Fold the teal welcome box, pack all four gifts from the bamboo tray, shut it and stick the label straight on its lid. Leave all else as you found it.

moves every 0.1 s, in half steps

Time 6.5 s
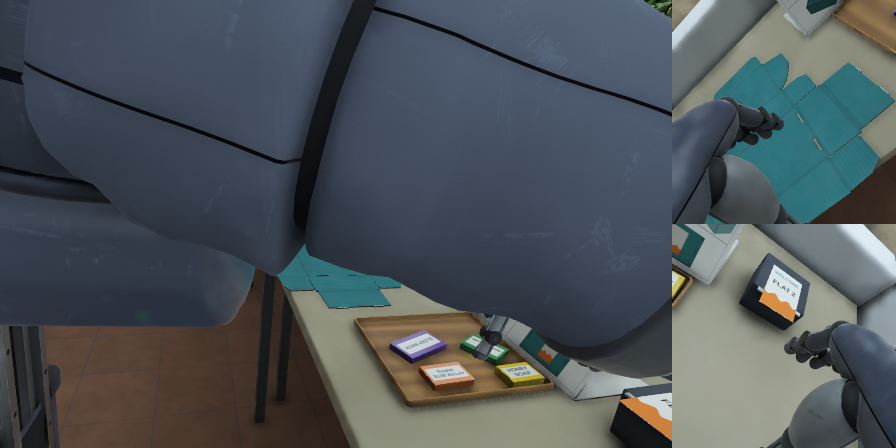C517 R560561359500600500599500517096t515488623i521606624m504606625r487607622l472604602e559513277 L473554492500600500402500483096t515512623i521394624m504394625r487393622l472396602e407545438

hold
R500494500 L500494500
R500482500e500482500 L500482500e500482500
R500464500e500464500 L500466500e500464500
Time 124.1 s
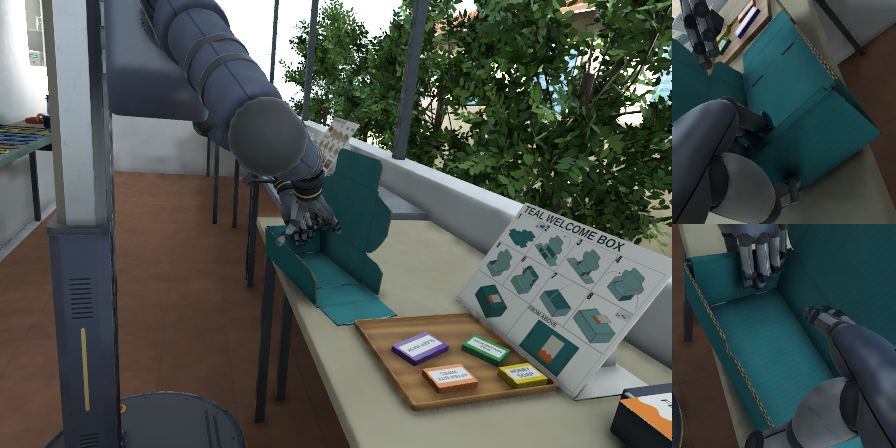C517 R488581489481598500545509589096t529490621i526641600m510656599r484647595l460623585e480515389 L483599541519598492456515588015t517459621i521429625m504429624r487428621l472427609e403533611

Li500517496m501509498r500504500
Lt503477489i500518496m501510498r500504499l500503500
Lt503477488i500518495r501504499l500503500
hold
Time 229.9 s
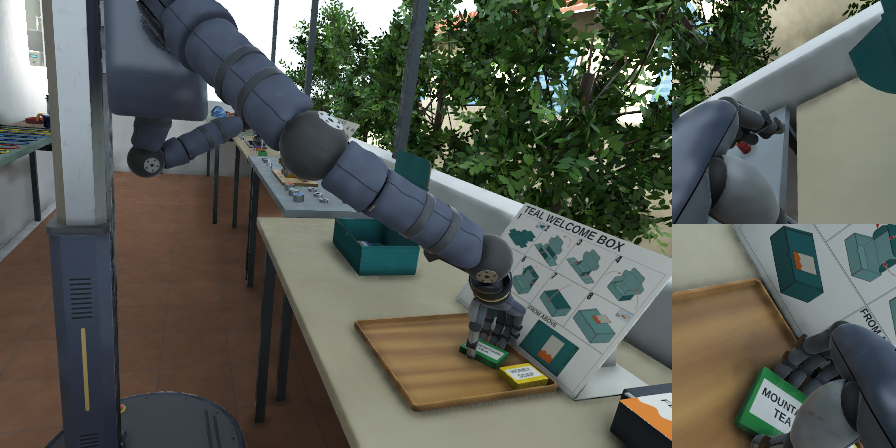C517 R578602431500600500566500575050t516509625i521575625m504575625r487574622l473590609e494518406 L481557601545589503418542461096t515512623i521399626m504394625r487393621l472396602e379557552

Rr500498500
R500482500t500518498i499489498m501493498r500497500
R500448500m501493499l500498500
R499420503500502500500
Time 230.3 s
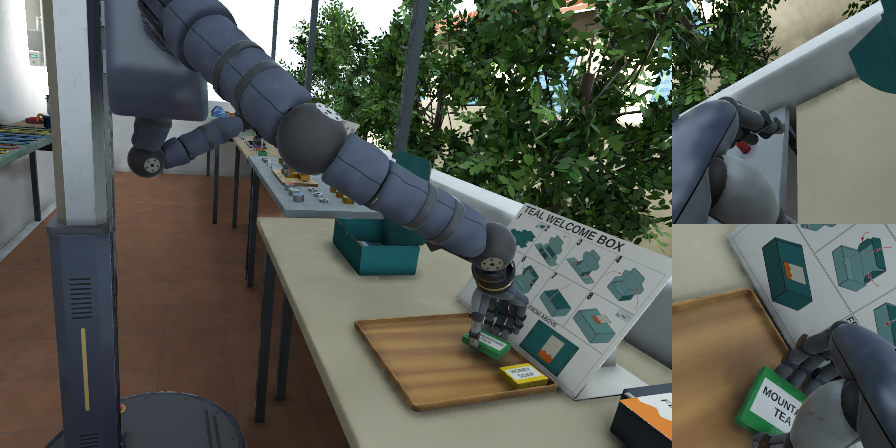C517 R578595431500600500566500575049t516510624i521574625m504574625r487573622l473588609e493516403 L481557601545589503418542461096t515512623i521399626m504394625r487393621l472396602e379557552

R494408510r500497499
R484416532500506500500e490444450
R471438570500512500500l500498500e492450463
R457462601501518502500
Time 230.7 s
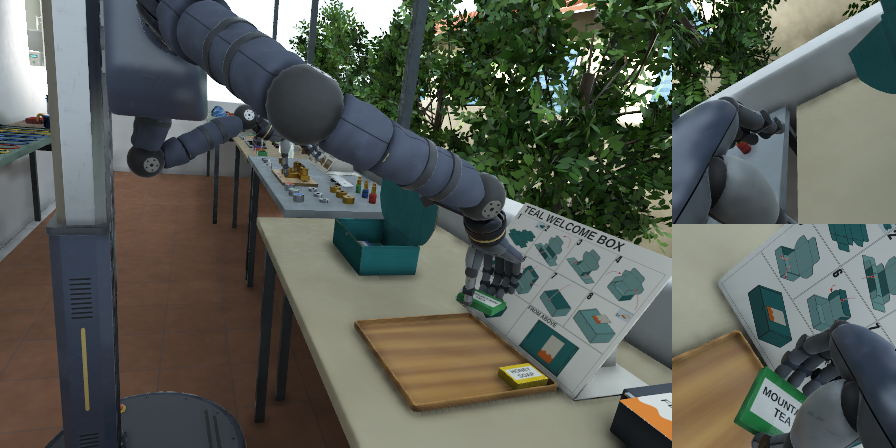C517 R575580439501600499570500572049t516510624i521574625m504574625r487573621l473586609e491504392 L481557601545589503418542461096t515512623i521399626m504394625r487393621l472396602e379557552

R450478617501522502500
R447486621501522502500
R447490623503522501500l500498500
R448492622503524501500
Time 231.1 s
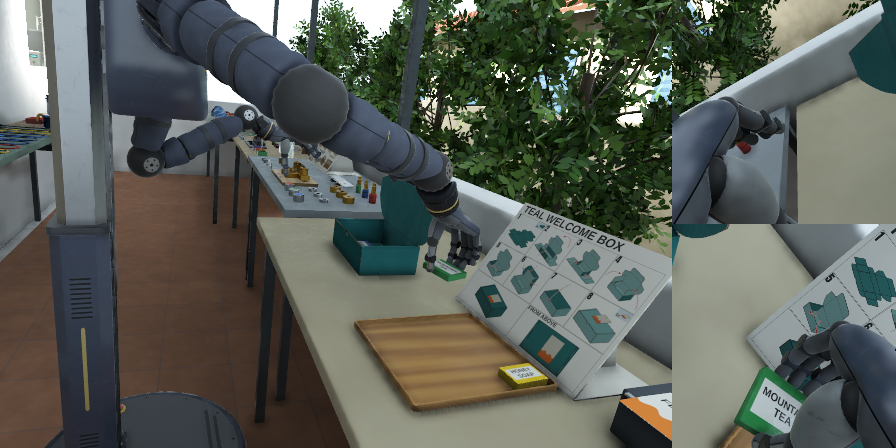C517 R562577467500600500581500558049t516510624i521574625m504574625r487573621l472584609e492504394 L481557601545589503418542461096t515512623i521399626m504394625r487393621l472396602e379557552

R448494622500524500500
R448494622500524500500
R448496622500522500500t499518498l500499500
R448500622500522500500e525550587
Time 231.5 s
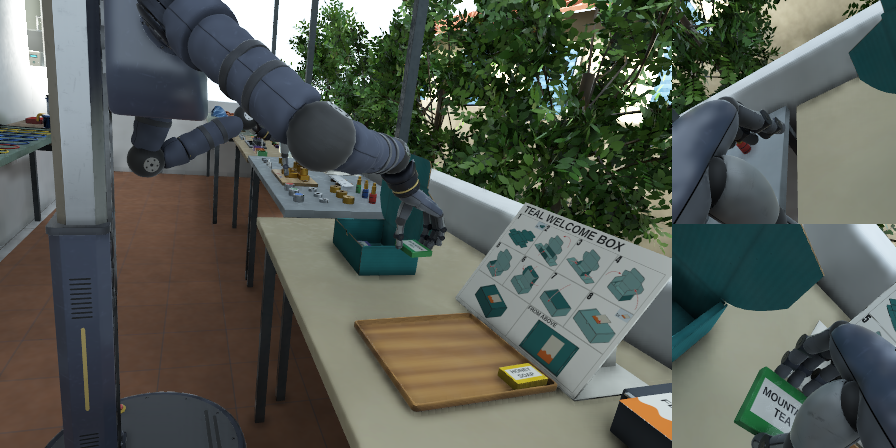C517 R551576494500600500590500544049t516510624i521574625m504574625r487573621l472583609e496515407 L481557601545589503418542461096t515512623i521399626m504394625r487393621l472396602e379557552

R448502622500522500500e523546600
R450502621500522500500r501498500l500498500e517544608
R453504618500518500500e511540614
R460508614500512500500e505534613
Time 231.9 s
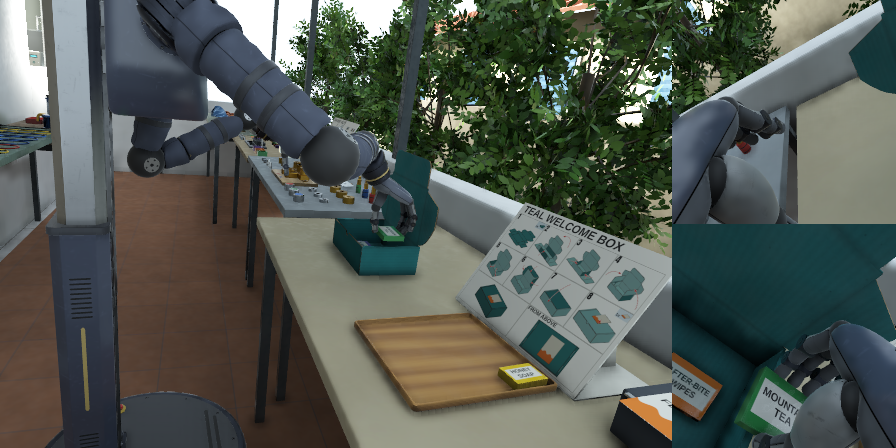C517 R541576519500600500595500530049t515510624i521574625m504574625r488573622l472581609e500524429 L481557601545589503418542461096t515512623i521399626m504394625r487393621l472396602e379557552

R467510611500508500500e500524611
R471514609l500498500e494516610
R474514607e490510607
R475514605e486506608
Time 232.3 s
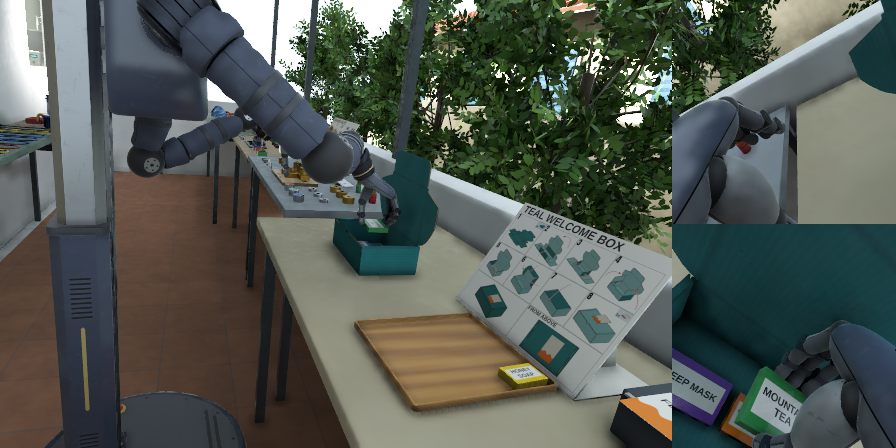C517 R535579543500600500596500527049t515510624i521574625m504574625r488573622l472579609e499528452 L481557601545589503418542461096t515512623i521399626m504394625r487393621l472396602e379557552

R475516605e481500606
R478512586t500518498l500498500e479496588
R488504544
hold
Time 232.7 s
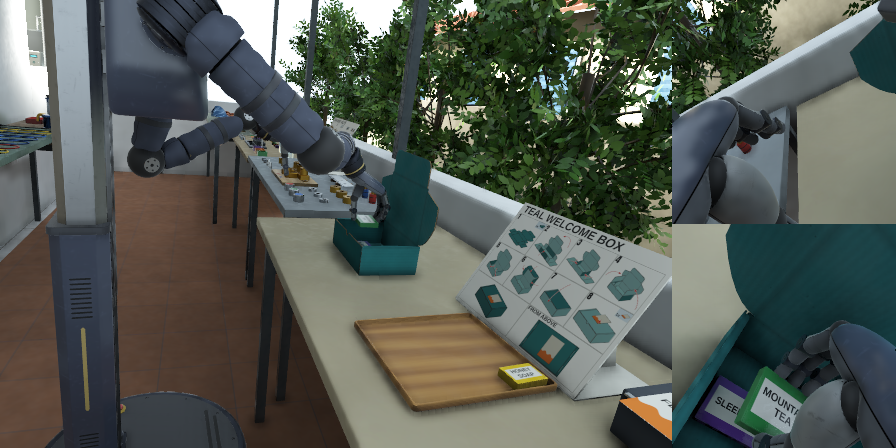C517 R531581557500600500596500528049t515510624i521574625m504574625r488573622l472577609e495528470 L481557602545589502418542460096t515512623i521399626m504394625r487393621l472396602e379557552

R502500496
Rm500493498l500498500
R500500500
hold
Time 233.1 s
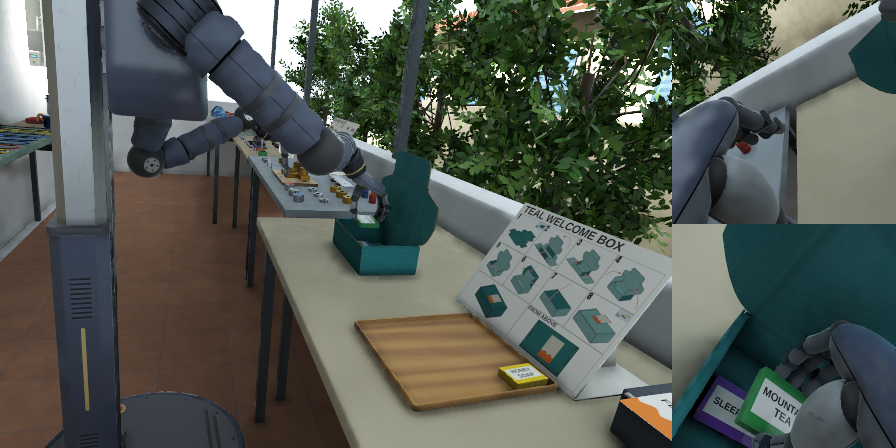C517 R532581557500600500596500528049t515510624i521574625m504574625r488573622l472575609e495528469 L481557601545589503418542461096t515512623i521399626m504394625r487393621l472396602e379557552

hold
hold
hold
hold
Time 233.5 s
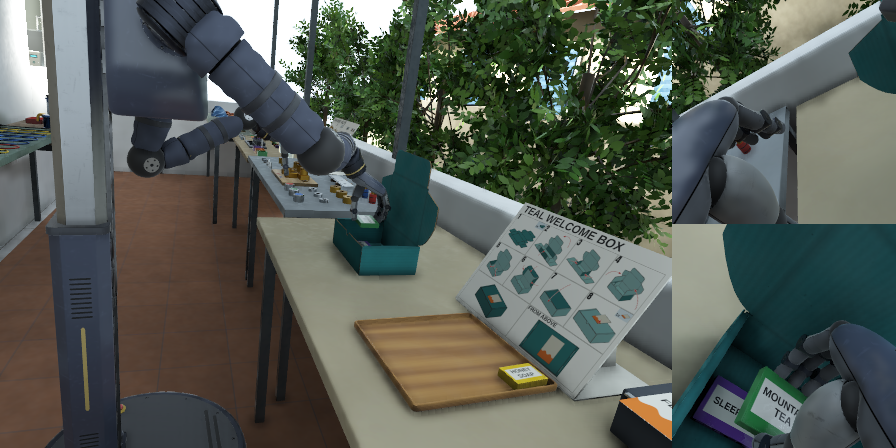C517 R532581557500600500596500528049t515510624i521574625m504574625r488573622l472575609e495528469 L481557601545589503418542461096t515512623i521399626m504394625r487393621l472396602e379557552

hold
hold
hold
hold
R502530499
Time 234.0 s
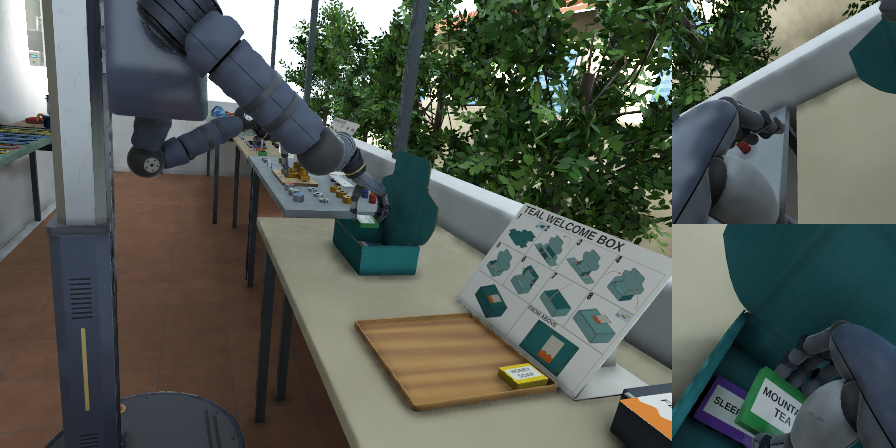C517 R532581557500600500596500528049t515510624i521574625m504574625r488573622l472575609e495528469 L481557601545589503418542461096t515512623i521399626m504394625r487393621l472396602e379557552

R503560501
R501566502
R501554502
R500542500
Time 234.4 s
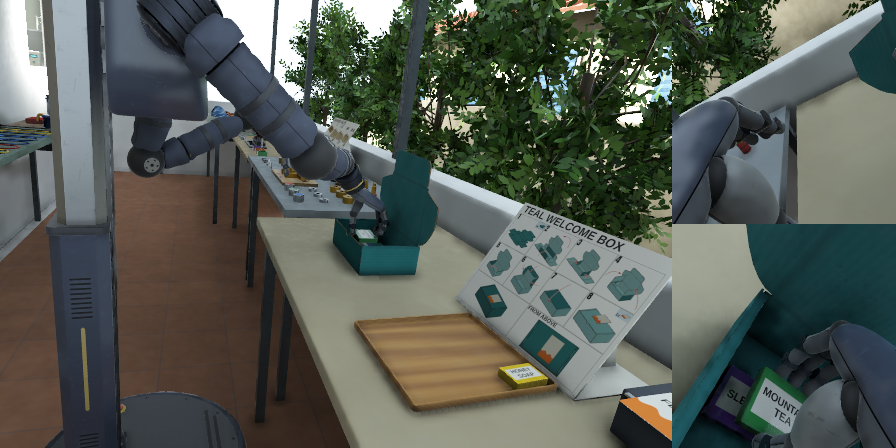C517 R532592557500600500596500528049t515510624i521574625m504574625r488573622l472575609e492531472 L481557601545589503418542461096t515512623i521399626m504394625r487393621l472396602e379557552

R501532497
R500518500
hold
hold
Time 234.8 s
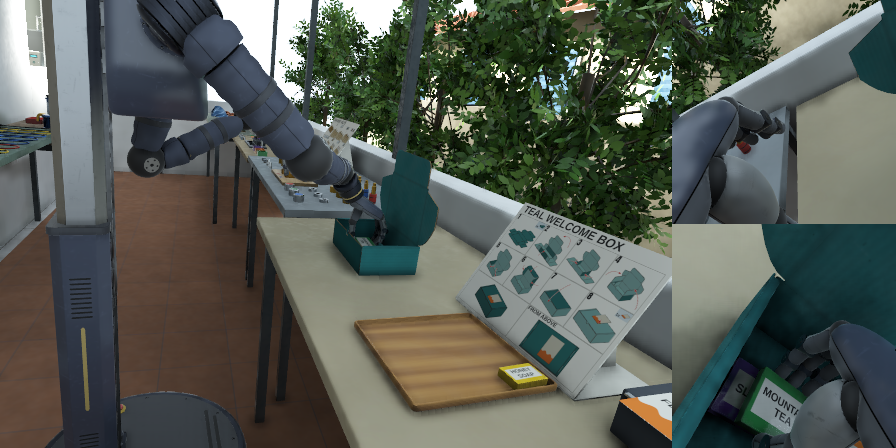C517 R532598557500600500596500528049t515510624i521574625m504574625r488573622l472575609e490532473 L481557601545589503418542461096t515512623i521399626m504394625r487393621l472396602e379557552

hold
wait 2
Rt501518498i501490499r499498499l500499500
hold
hold
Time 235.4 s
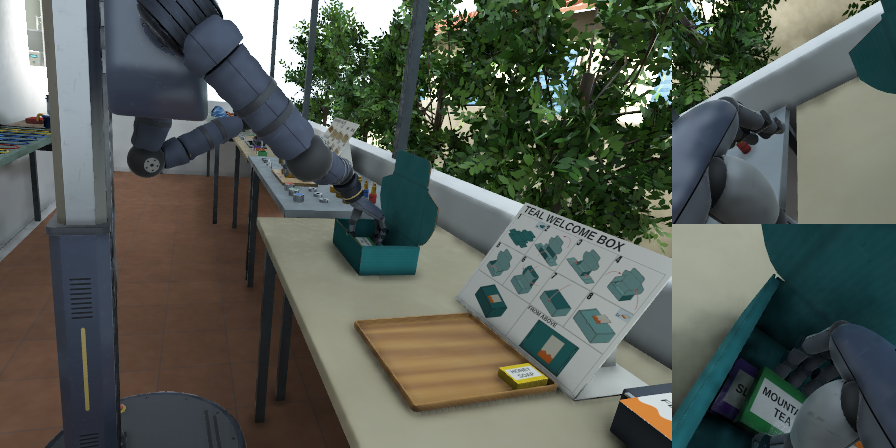C517 R532598557500600500596500528049t516510624i522574626m504574625r487572621l472575609e490532473 L481557601545589503418542461096t515512623i521399626m504394625r487393621l472396602e379557552

hold
hold
hold
Ri499490498l500499500
hold
hold
hold
Rr501499500l500499500
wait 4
Rt500517498l500499500
Rt500508499i500495499m500497499r500499500
Rt500499500i500501500m500501500r500501500l500501500
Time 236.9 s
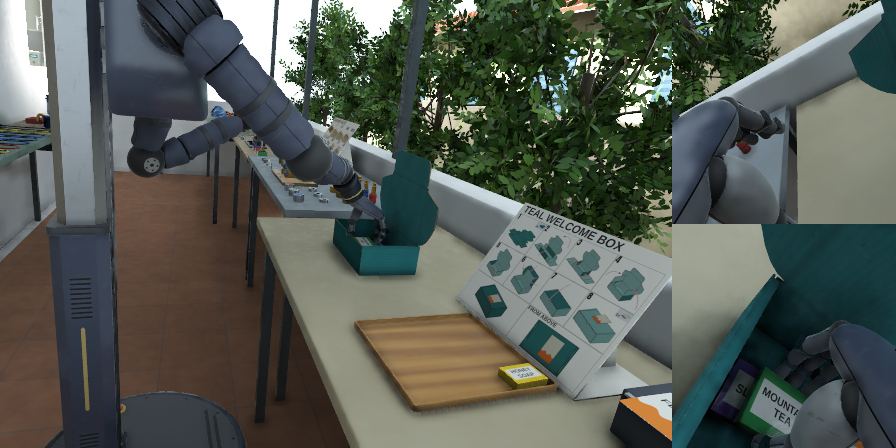C517 R532598557500600500596500528050t516508624i522574625m504574625r488572621l472572609e490532473 L481557601545589503418542461096t515512623i521399626m504394625r487393621l472396602e379557552

Rt500499500i500502500m500502500r500502500l500503500
Rt500498500i500503500m500503500r500503500l500504500
Rt500497500i500504500m500504500r500504500l500504500
Rt500493500i500512500m500511500r500513500l500512500
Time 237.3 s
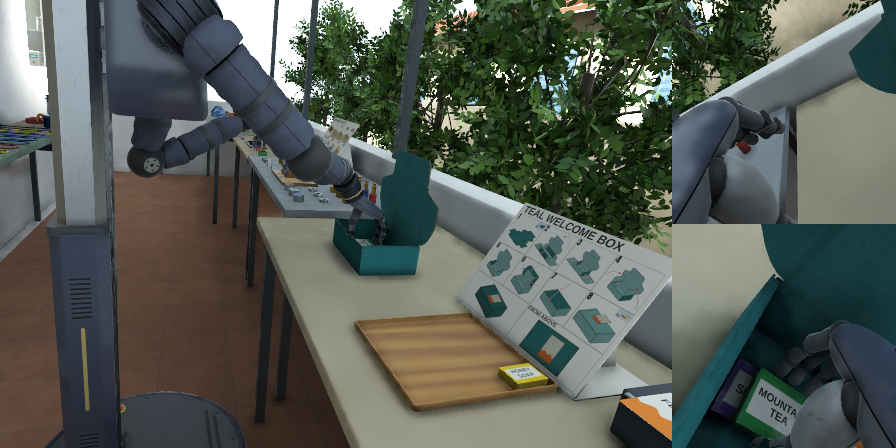C517 R532598557500600500596500528058t516505624i522579626m504579626r488577621l472577609e490532473 L481557601545589503418542461096t515512623i521399626m504394625r487393621l472396602e379557552

Rt500492500i500514500m500514500r500516501l500518498
Rt500497500r500513500
Rr500506500l501506499
Rt499502500i499501500
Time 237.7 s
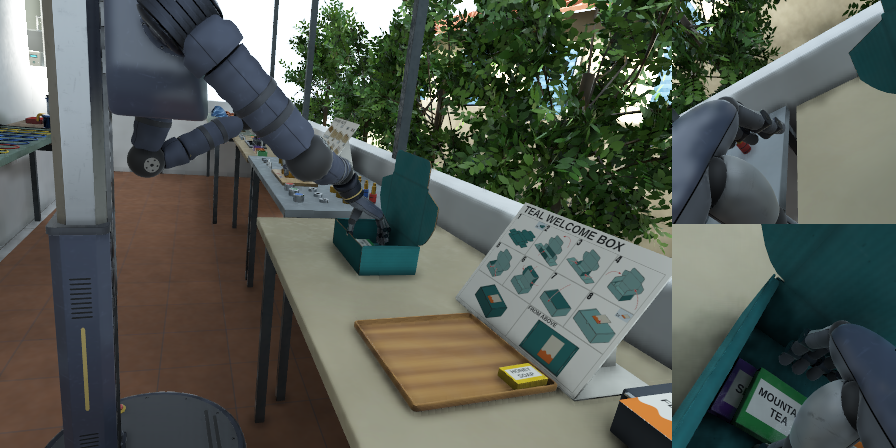C517 R532598557500600500596500528076t516500624i522591626m504591626r487592621l472594607e490532473 L481557601545589503418542461096t515512623i521399626m504394625r487393621l472396602e379557552

R501474497e514492496
R501432497e528480484
R506414471
R514426432
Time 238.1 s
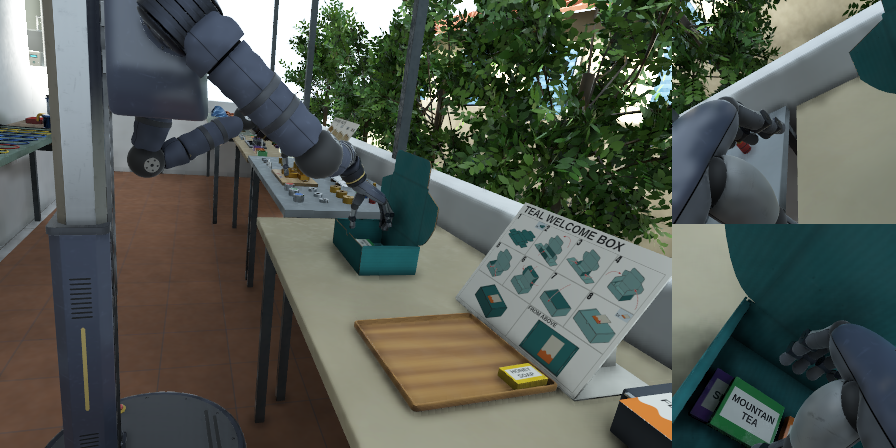C517 R533585553500600501596499528075t515502624i521592626m504591625r487592622l473594608e495529468 L481557601545589502418542461096t515512623i521399626m504394625r487393621l472396602e379557552

R523448396498502501500
R527464376e526490381
R529476367e518486372
R531482366e506482371
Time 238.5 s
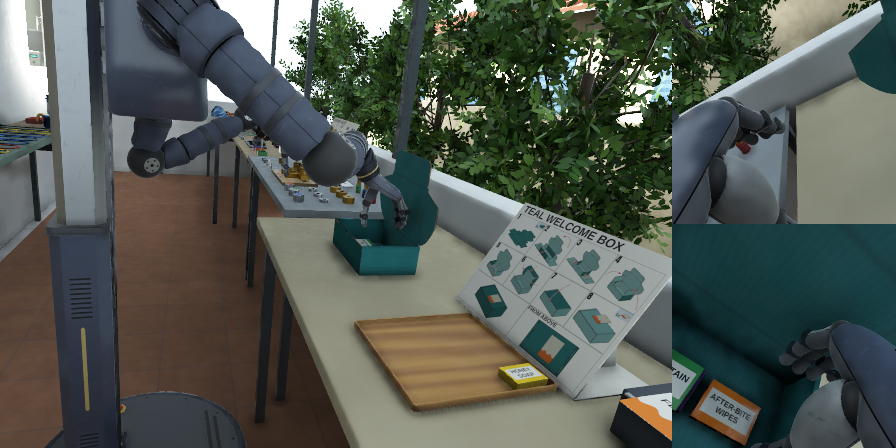C517 R539577527500600500596500527075t515502624i521592626m504591625r487592622l473593608e500527444 L481557601545589502418542461096t515512623i521399626m504394625r487393621l472396602e379557552

R532488368498498501500e498476376
R538492370e491468380
R542496369500498500500e485464386
R543498371500498500500e480460394
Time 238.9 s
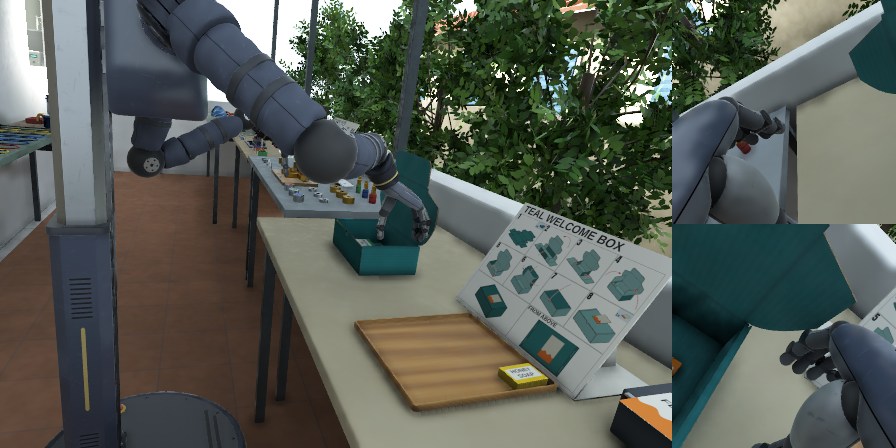C517 R547576499501600500596499528075t515502624i521592626m504591625r487592622l473593608e498521418 L481557601545589502418542461096t515512623i521399626m504394625r487393621l472396602e379557552

R544500373500496500500e475456401
R544500373e473452409
R543502371500498500500
R544502373501498502500
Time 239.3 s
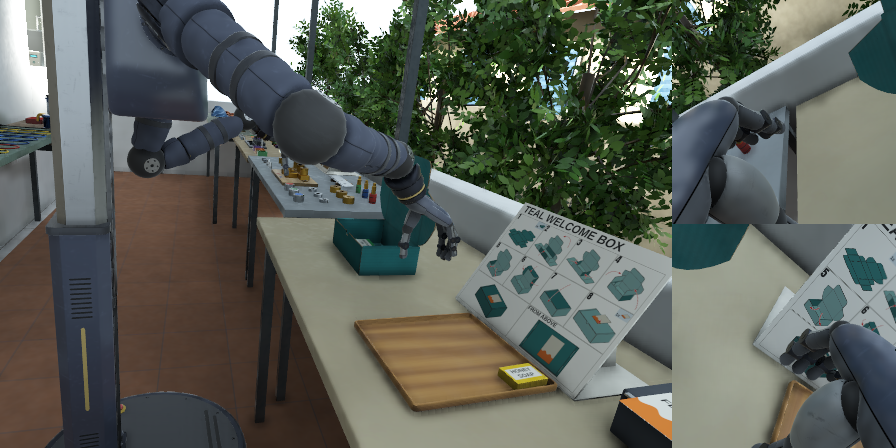C517 R556576472500600500595500531075t515502624i521592626m504591625r487592622l473593608e492511398 L481557601545589503418542461096t515512623i521399626m504394625r487393621l472396602e379557552

R544504373
R544508373500498500500
R543510371500496500500
R544510373
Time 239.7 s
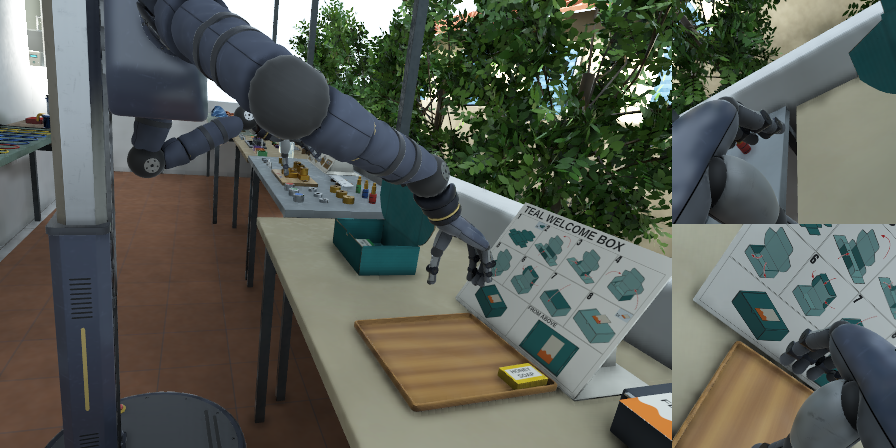C517 R564577448500600501595500533075t515502624i521592626m504591625r487592622l473593608e486503387 L481557601545589503418542461096t515512623i521399626m504394625r487393621l472396602e379557552

R544510373499498498500
R544512373
R544512373500498500500
R544510373500496500500
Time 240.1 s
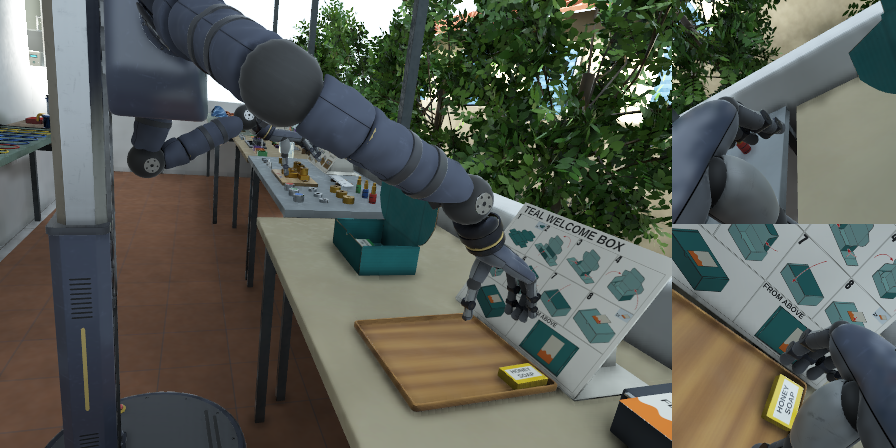C517 R574580420500600500594500534075t515502624i521592626m504591625r487592622l473593608e484499384 L481557601545589503418542461096t515512623i521399626m504394625r487393621l472396602e379557552

R532506408
R513504458
hold
hold
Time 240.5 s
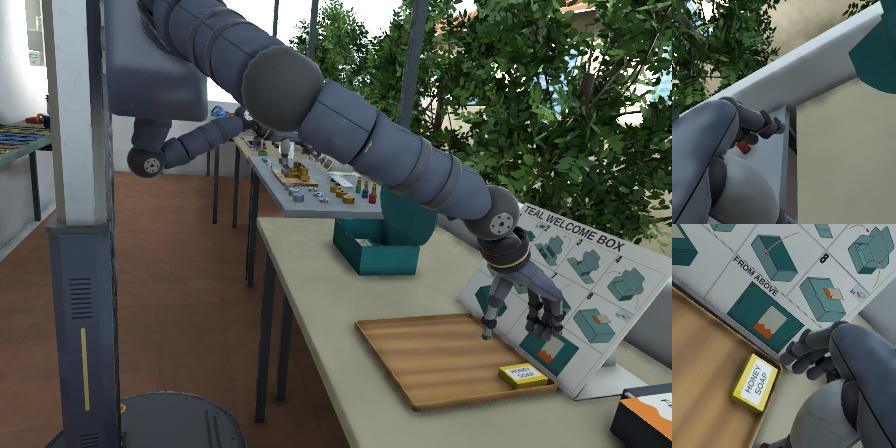C517 R578581408500600501594500535075t515502624i521592626m504591625r487592622l473593608e484501385 L481557601545589503418542461096t515512623i521399626m504394625r487393621l472396602e379557552

hold
hold
hold
hold
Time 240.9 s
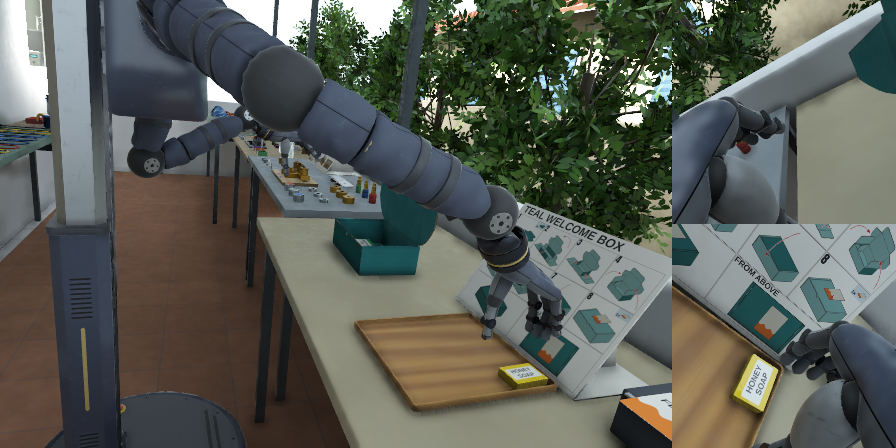C517 R578581408500600500594500535075t515502624i521592626m504591625r487592622l473593608e484501385 L481557601545589503418542461096t515512623i521399626m504394625r487393621l472396602e379557552

hold
hold
hold
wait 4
R518522511e520514523
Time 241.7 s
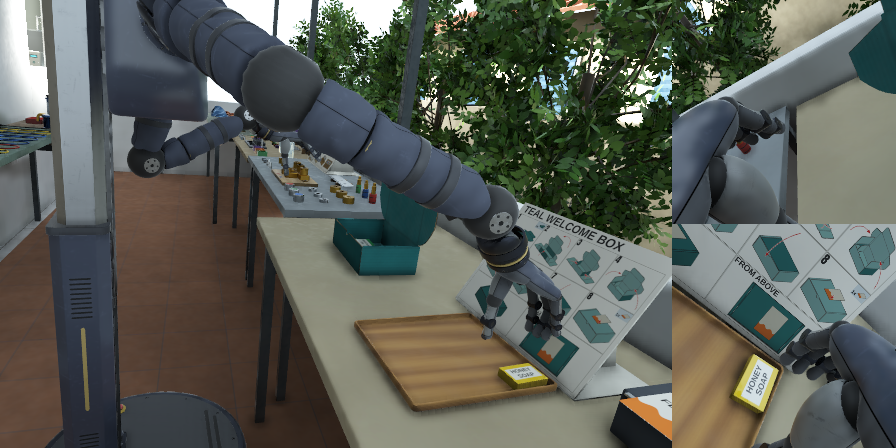C517 R578581408500600500594500535075t515502624i521592626m504591625r487592622l473593608e484501385 L481557601545589503418542461096t515512623i521399626m504394625r487393621l472396602e379557552

R536544518
R544552523
R539550519
R526544513
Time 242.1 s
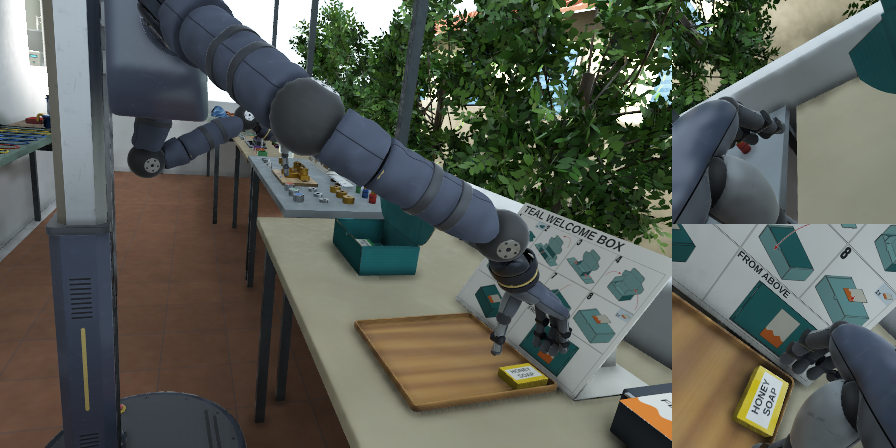C517 R585589412500600501594500535075t515502624i521592626m504591625r487592622l473593608e492509397 L481557601545589503418542461096t515512623i521399626m504394625r487393621l472396602e379557552

R510540506
R503538501
R500536500
R496524498
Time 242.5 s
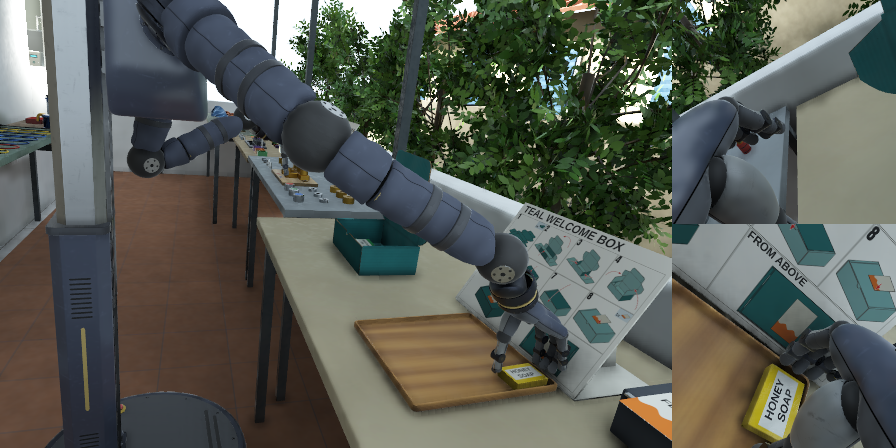C517 R587598413500600501594500535075t515502624i521592626m504591625r487592622l473593608e495515405 L481557601545589503418542461096t515512623i521399626m504394625r487393621l472396602e379557552

R491512496
R488508495
R488508495
R494504497
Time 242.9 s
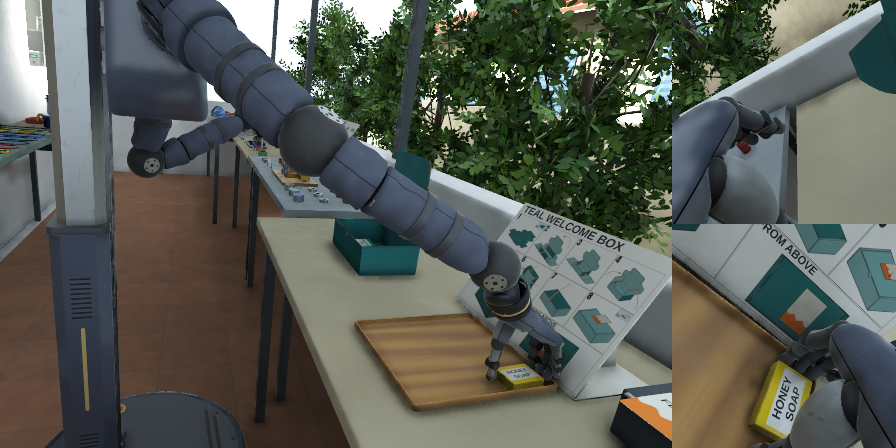C517 R585601412500600500594500535075t515502624i521592626m504592625r487592622l473593608e494516404 L481557601545589503418542461096t515512623i521399626m504394625r487393621l472396602e379557552

hold
hold
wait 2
Rt500503500i500499500m500498500r500497500l500499500
Rt500506500i500496500m500495500r500495500l500497501
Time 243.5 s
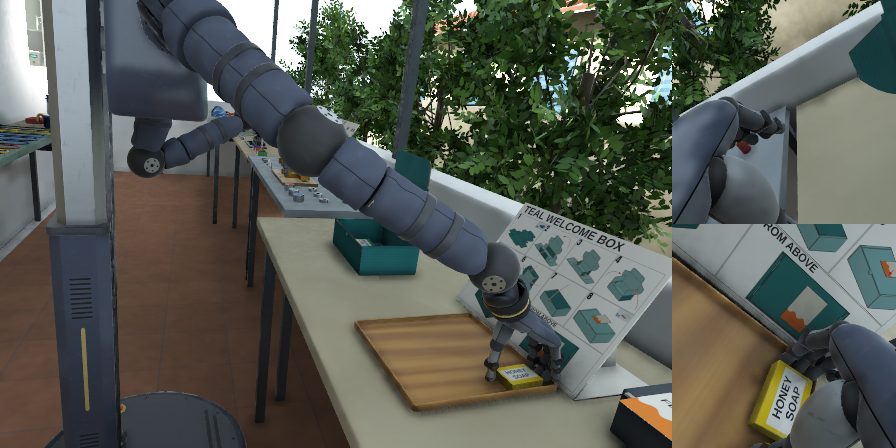C517 R585602412500600500594500535074t515502624i521591626m504591625r488591622l473593608e493516404 L481557601545589503418542461096t515512623i521399626m504394625r487393621l472396602e379557552

Rr500495500l500493501
Rt500505500i500496500m500495500r500495500l500491501
Rt500505500i500496500m500495500r500495500
Rt500505500i500496500m500495500r500495500l500494500
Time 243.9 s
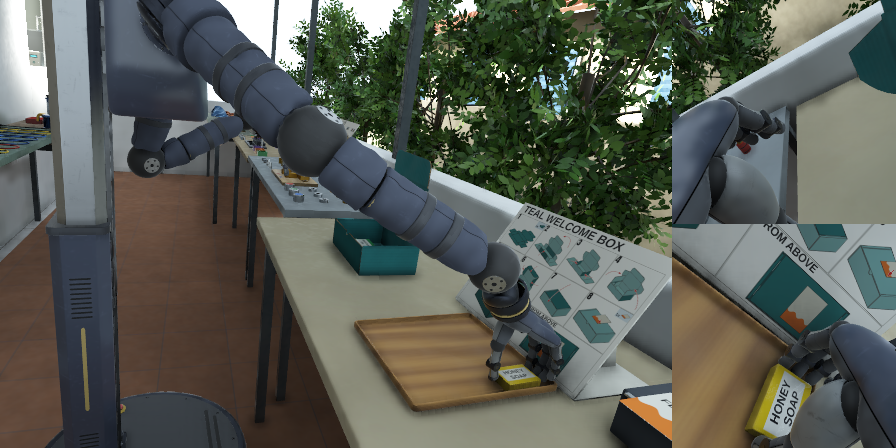C517 R585602412500600500594500535063t515508624i521586626m504586626r487585622l473583609e493516404 L481557601545589503418542461096t515512623i521399626m504394625r487393621l472396602e379557552

Rt500499500i500496500m500500499r500501500l500495500
Rt500504500i501500500m500499500r500499500l500501500
Rt500511500i500498500m500498500
Rt501518499i500494500m500495500r500498500l500502500
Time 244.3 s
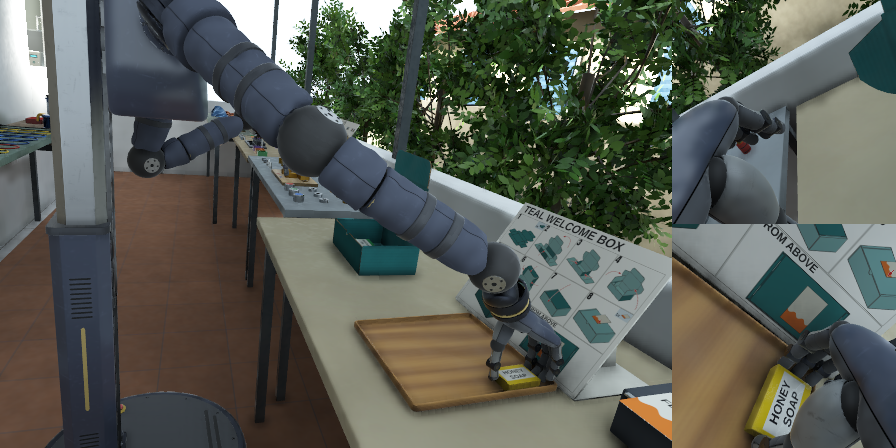C517 R585602412500600500594500535061t515509624i521585626m504585626r487585622l473582609e493516404 L481557601545589503418542461096t515512623i521399626m504394625r487393621l472396602e379557552

R500498500t501519499i500492500r500497500
R496468498t500518498i500490499m500493499l500499500
R489432497
R482408501
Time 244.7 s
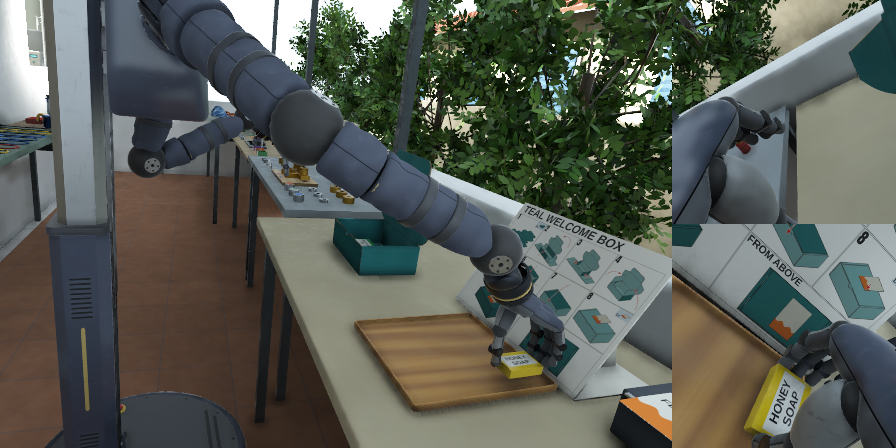C517 R584593412500600500594500535060t516510624i521585625m504585625r487584622l473582609e491512397 L481557601545589503418542461096t515512623i521399626m504394625r487393621l472396602e379557552

R476404514i500491500
R466424550
R456452592501502502500e487456470
R452474620
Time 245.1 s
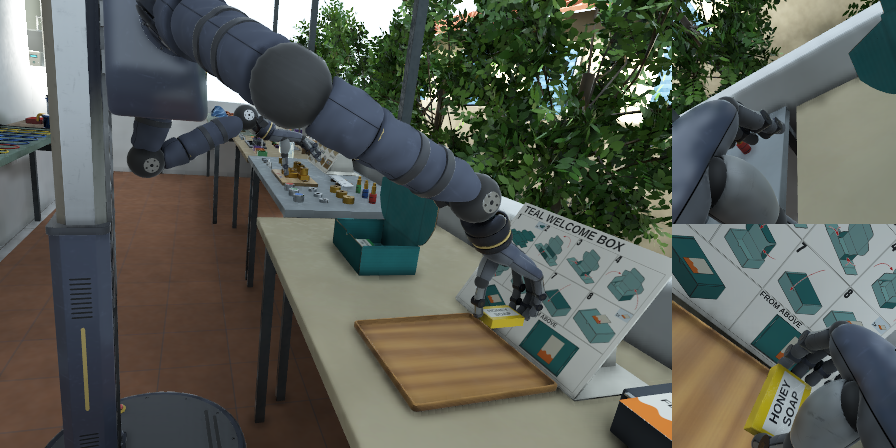C517 R577579422500600500594500535060t516510624i521585626m504585625r487584622l473582609e487499386 L481557601545589503418542461096t515512623i521399626m504394625r487393621l472396602e379557552

R451484628501504502500
R449492631
R451492630500504500500
R451492630
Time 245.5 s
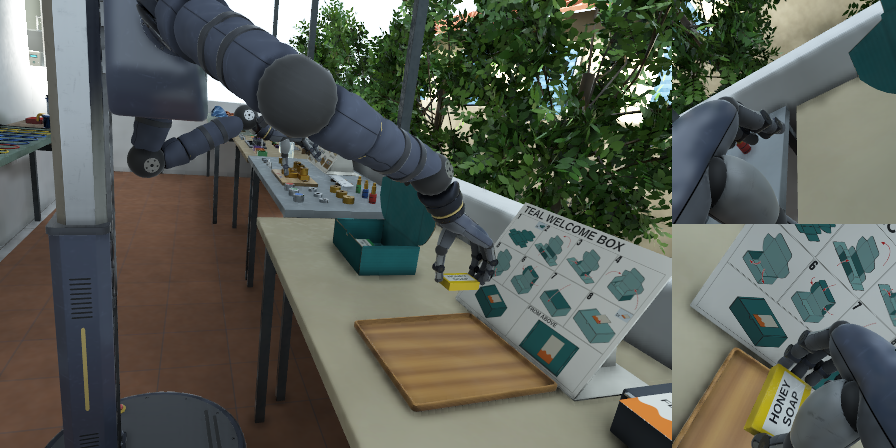C517 R565577453500600500595500532060t516510624i521585626m504585625r487584622l473582609e488502389 L481557601545589503418542461096t515512623i521399626m504394625r487393621l472396602e379557552

R451492630500502500500e526536545
R451494630500502500500e531536554
R452496629500504500500e533540564
R451498630t498518498e530546575
